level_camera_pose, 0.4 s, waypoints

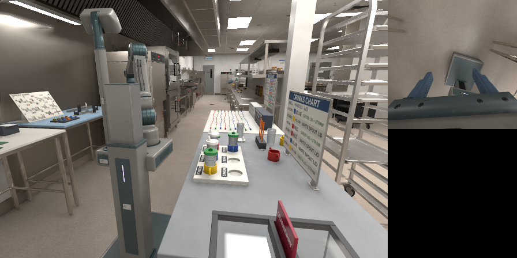R -478 202 1530, 0 100 0, 99 0 15, 82. Base. Camera 422, 0 26 97, 100 0 0
R381550633500600500599500515082 B500500500

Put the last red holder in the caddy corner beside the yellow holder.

R380550632500600500599500515082 B503500472
